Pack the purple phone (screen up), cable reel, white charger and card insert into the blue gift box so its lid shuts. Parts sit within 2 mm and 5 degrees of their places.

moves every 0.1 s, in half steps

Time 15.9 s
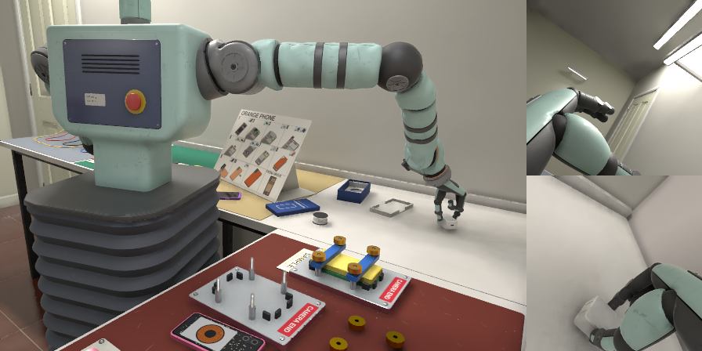C516 R620588478501600500599499510015t513519604i513557605m505537556e559496432 L384476601509489599590544497081t513510603i518411604m503411605e369555537

R501470507501490498500
R503478515504480497500m500500498
R506482522505470496500
R507480524506464494500
R503480527506464494500m500501498
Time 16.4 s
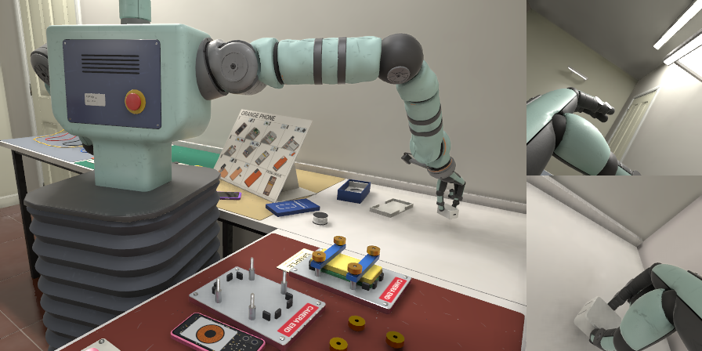C516 R622582483504600505594494534015t513519604i513557605m505537554e559492432 L384476601509489599590544497081t513510603i518411604m503411605e369555537

R498480529506464494500
R495480529504462493500
R491478529504462493500
R484478533504462493500
R479480534503462495500
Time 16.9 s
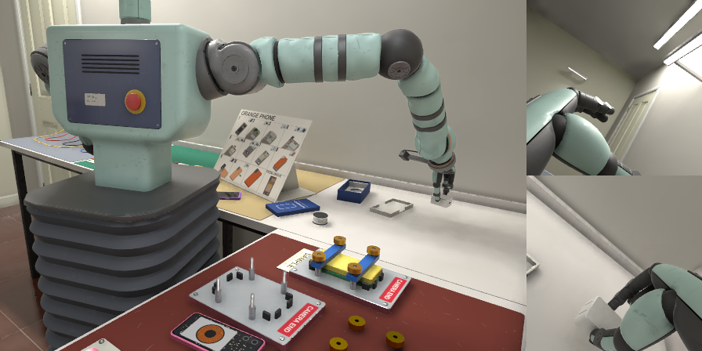C516 R620578492508599510575487565016t513519604i513557605m505538553e559490433 L384476601509489599590544497081t513510603i518411604m503411605e369555537

R474480536501464494500
R468480537500464496500
R462480536499462497500
R454480539499462497500
R448482540497462496500
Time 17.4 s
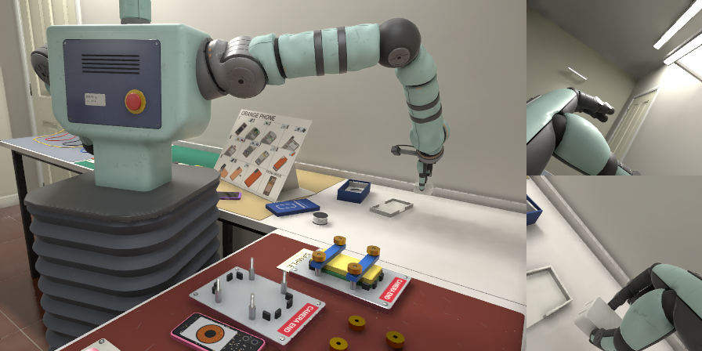C516 R611573504508599513547485587016t513519604i513557605m505538552e559485439 L384476601509489599590544497081t513510603i518411604m503411605e369555537

R444484540497462496500
R440484542498462499500
R437486545498462499500
R435488544498462499500
R436488542498462499500
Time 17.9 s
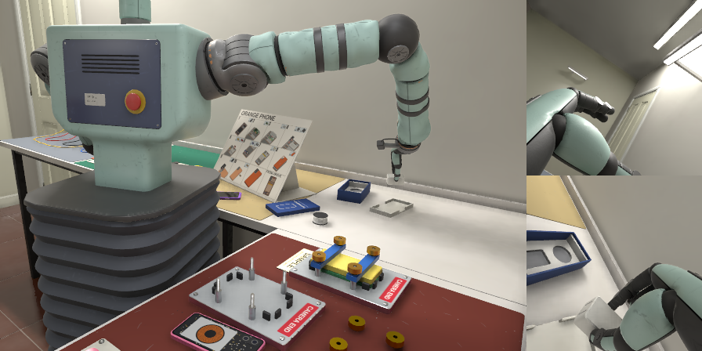C516 R594571516506599513513486598016t513519604i513557605m505538552e560483441 L384476601509489599590544497081t513510603i518411604m503411605e369555537

R438490542498462499500
R441492541498462499500
R444494540498462499500
R449496536498464499500
R453498531498462499500
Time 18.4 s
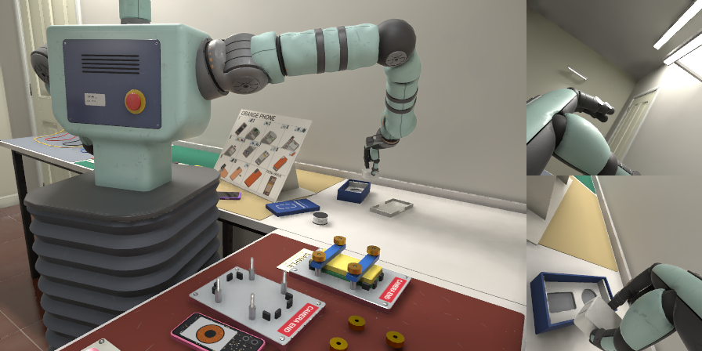C516 R579570527502599513477488597016t513519604i513557605m505538552e561484447 L384476601509489599590544497081t513510603i518411604m503411605e369555537

R459500530498462499500
R465502526498462499500
R468504521496462498500e502512542
R473506520496464498500
R479508518496464498500
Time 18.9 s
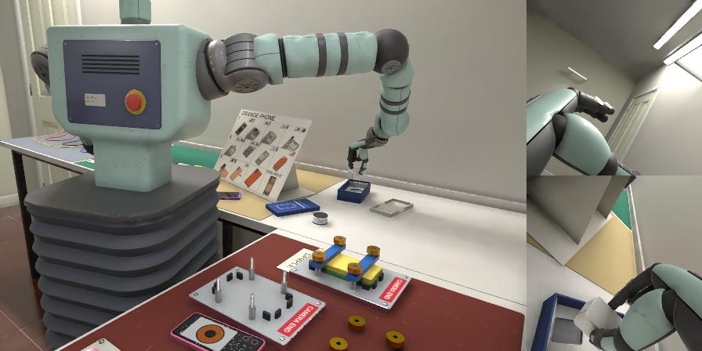C516 R572572533500599510447491584016t513519604i513557605m505538552e561487457 L384476601509489599590544497081t513510603i518411604m503411605e369555537

R484510512495462497500
R488512509495462497500
R493514508494464499500
R497514505492464498500
R499512502492468498500
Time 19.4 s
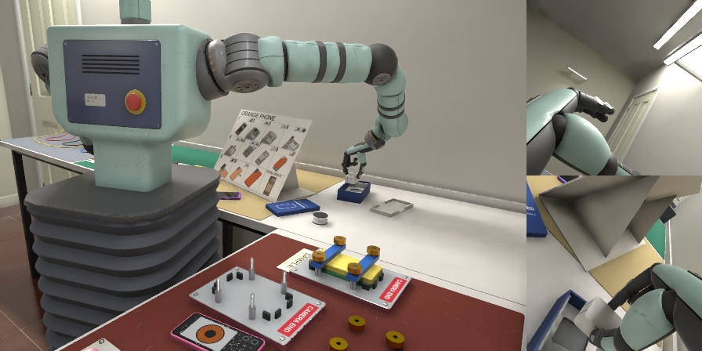C516 R570576536499600505421496561016t513519604i513557605m505538552e560494469 L384476601509489599590544497081t513510603i518411604m503411605e369555537

R502510501494472499500
R503508499496478500500
R501504498496486498500
R499500497498492499500
hold
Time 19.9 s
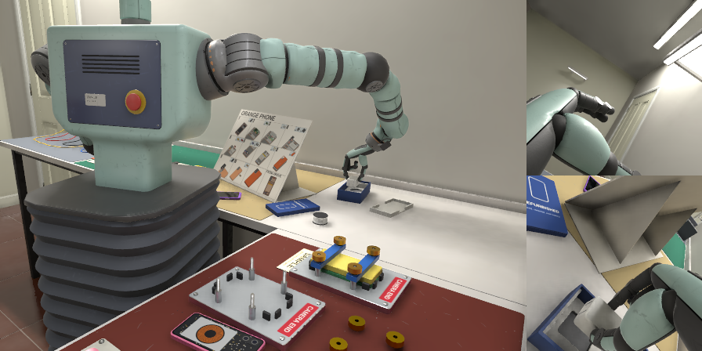C516 R570579536499600500411499545016t513519604i513557605m505538552e558498476 L384476601509489599590544497081t513510603i518411604m503411605e369555537

hold
hold
R498508499
R498520499501500498500
R496528500
R496530500
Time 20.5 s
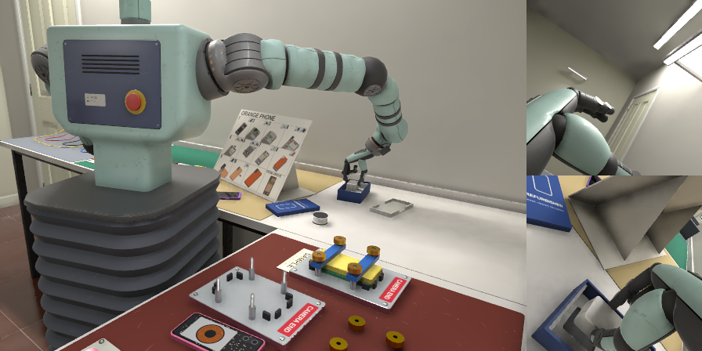C516 R570584536499600500411499545016t513519604i513557605m505538552e558501478 L384476601509489599590544497081t513510603i518411604m503411605e369555537

R498522499
R496514498
R497508496
R496504498
R498502499
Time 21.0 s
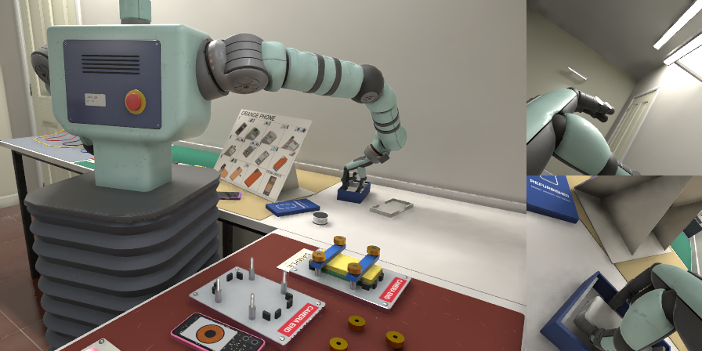C516 R570589536499600501411499545016t513519604i513557605m505538552e557505479 L384476601509489599590544497081t513510603i518411604m503411605e369555537

R498500499
hold
R496498498
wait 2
Rt501510498i502490498
R498498499t500504499i500497499
Rt500499500i500501500
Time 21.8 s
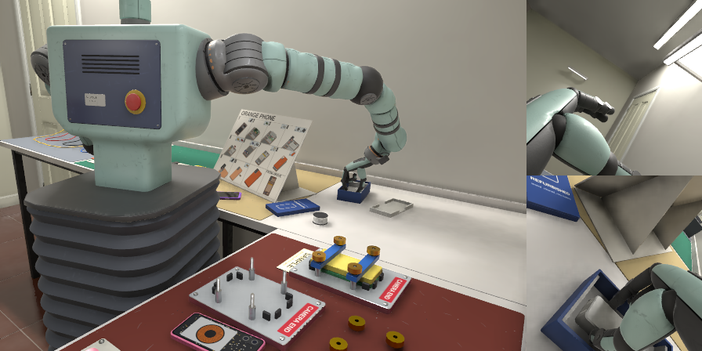C516 R570589536499600501411499545017t513519604i512558605m505538552e557506479 L384476601509489599590544497081t513510603i518411604m503411605e369555537

Rt500498500i500501500
Rt500498500i500502500
Rt500498500i500502500
R496488498t500497500i500503500
R496478498t500498500
R496464498m500499502
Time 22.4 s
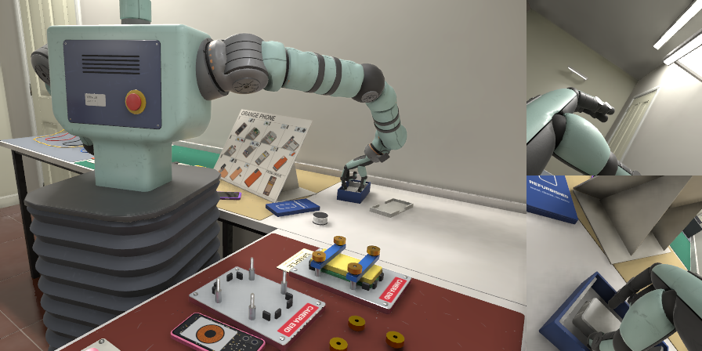C516 R570587536499600501411499545022t513515604i513562605m505538553e557504479 L384476601509489599590544497081t513510603i518411604m503411605e369555537

R496456498i500501500m500500505
R497468496i500501500m500500505
R498486499m500500505
Rm500500505
Rm500499504
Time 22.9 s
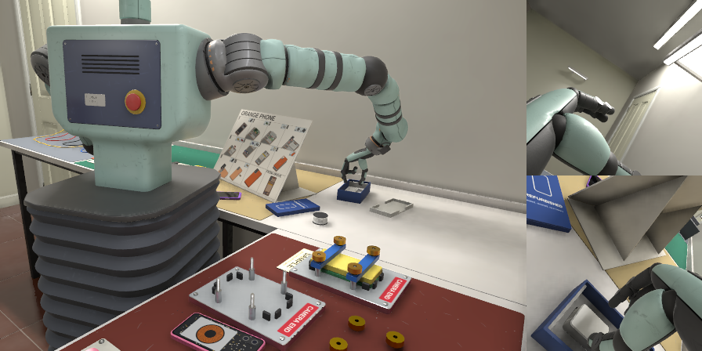C516 R571582536499600501411499545022t513515604i513563605m505537560e558500477 L384476601509489599590544497081t513510603i518411604m503411605e369555537

R496496495t500497500i500503500m500499503
R489486483500504500500t500492500i500508500
R481476464499508502500i500508500m500500501
R470470442495512504500
R461470426494514506500
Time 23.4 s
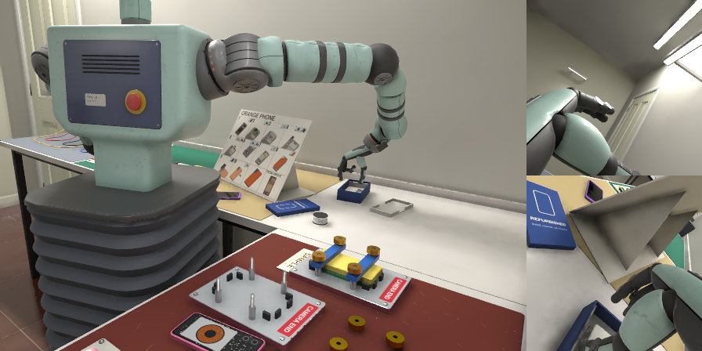C516 R566578527497600499414499552033t513508604i513571605m505536562e561494467 L384476601509489599590544497081t513510603i518411604m503411605e369555537

R454478418494516506500
R449490418493518505500
R447500418493518505500
R446504420492518507500
R446504420492518507500
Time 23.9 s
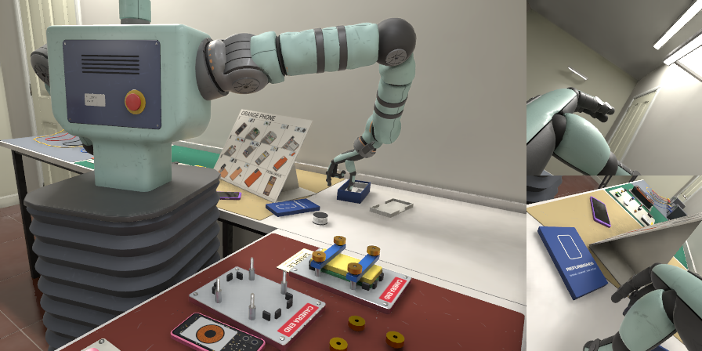C516 R552577505492599493424499566034t513507604i513571605m505537562e560484447 L384476601509489599590544497081t513510603i518411604m503411605e369555537

R448504421494518506500
R452504426494518506500
R454504434494516506500
R464502449495510504500
R476500464496506503500
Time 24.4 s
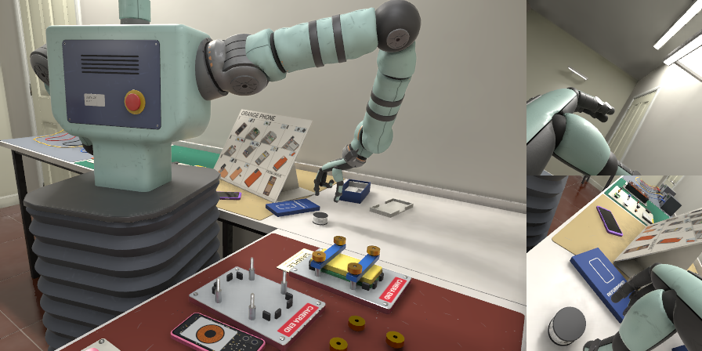C516 R541579487487599490434499575034t513507604i513571605m505537562e557478435 L384475601509489599590544497081t513510603i518411604m503411605e369555537

R486498481496504503500
hold
R498498499500500500500
R498498499
hold
R496498498
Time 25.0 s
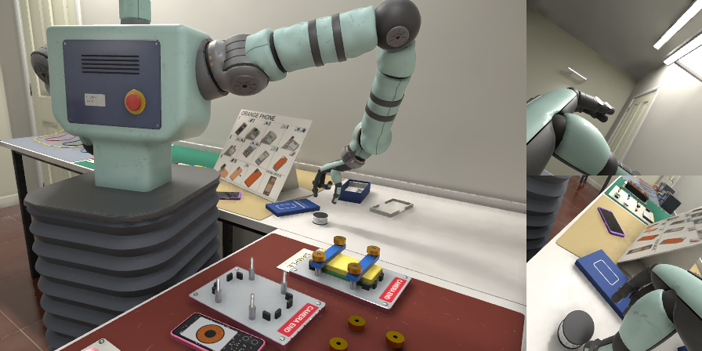C516 R540579486486599490435499576034t513507604i513571605m505537562e556477433 L384476601509489599590544497081t513510603i518411604m503411605e369555537

R494514494
R493530492
R493536492
R490536492
R490528492
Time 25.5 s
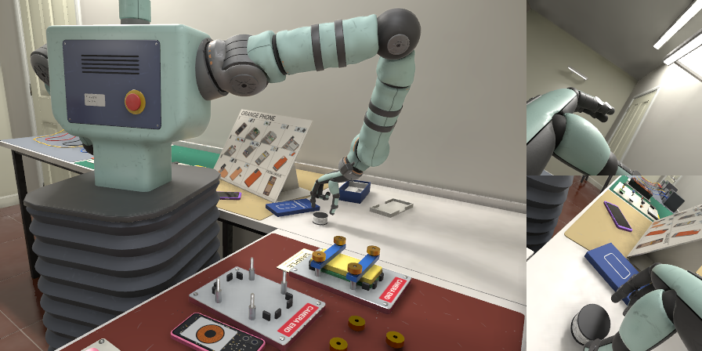C516 R538587484486598490435499576034t513507604i513571605m505537562e559481437 L384476601509489599590544497081t513510603i518411604m503411605e369555537

R492520493
R495512497
R496504498
R496500498
hold
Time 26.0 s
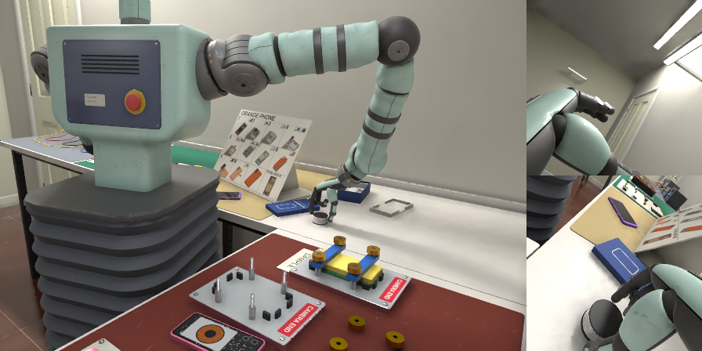C516 R538591484486599490435499576034t513507604i513571605m505537562e559484439 L384476601509489599590544497081t513510603i518411604m503411605e369555537

hold
Rt500504500i500497500
Rt500506500i500495500
Ri500495500
Rt500505500i500495500
Rt500504500i500495500
Rt500504500i500495500
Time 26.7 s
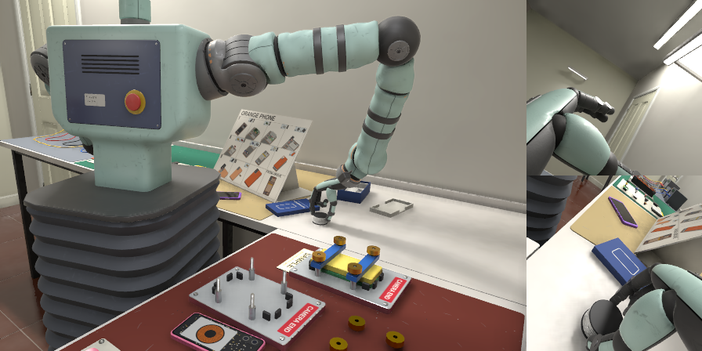C516 R538591484486599490435499576025t513513604i513566605m505537562e559484439 L384476601509489599590544497081t513510603i518411604m503411605e369555537

Rt500499500i500499500
Rt500504499i500496499
Rt501510499i501491499m500500497
Rt501514498i502487498
R498496499
R498492499t501514497i502486497m500500497
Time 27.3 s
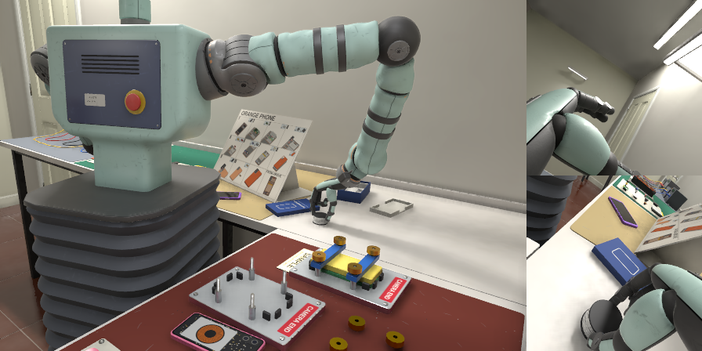C516 R538591484486599490435499576022t513515604i513563605m505537560e559484439 L384476601509489599590544497081t513510603i518411604m503411605e369555537

R498488499i501486497
R496478498m500500497
R499468502m500500497
R513462523500506500500
R528460549500514500500
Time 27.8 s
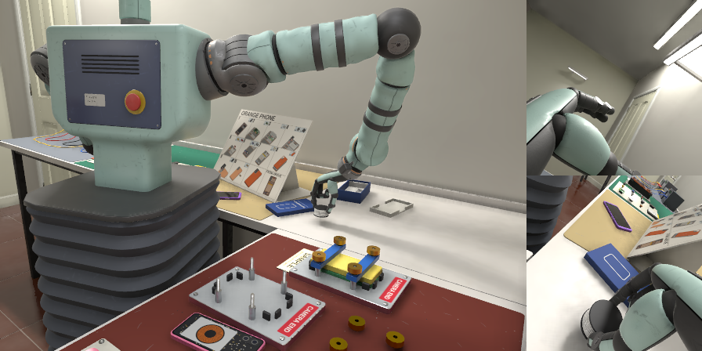C516 R539585486486599490437499577022t513516604i513563605m505537555e558480437 L384475601509489599590544497081t513510603i518411604m503411605e369555537

R541460570500518500500m500500498
R548460579500522500500
R552464583500524500500e507504533
R556472585501522498500
R558476586501522498500m500501499
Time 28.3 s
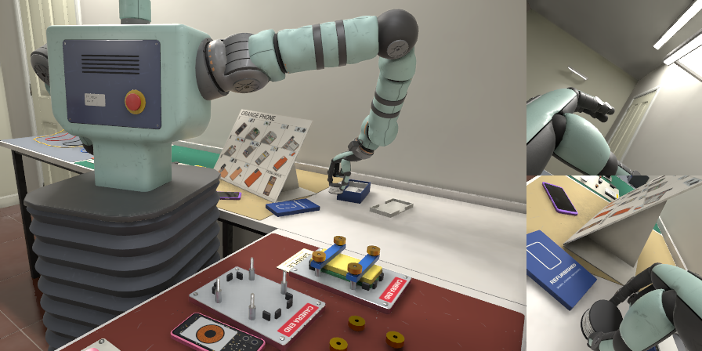C516 R553576508484598492453500588022t513516604i513563605m505537554e559481443 L384476601509489599590544497081t513510603i518411604m503411605e369555537

R558482586501524498500
R556488585503522499500
R555496587503520499500
R553506591501518498500
R549514589501518498500
